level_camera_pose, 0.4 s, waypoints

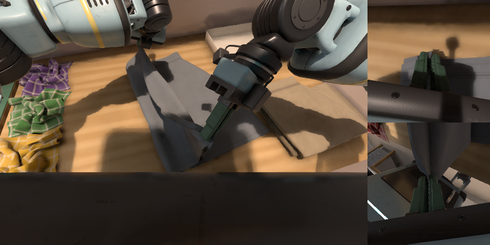R 48 247 109, -47 69 -56, 67 69 29, 4. L -153 311 489, -41 75 52, 91 35 21, 7. Base. Head 0 62. Camera 1214, 0 88 47, 100 0 0
R512562277453569444567569529004 L462578372459575552591535521007 B500500500 E500500

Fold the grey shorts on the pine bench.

R525570283455575451571563531001 L470581376460575553592534522004
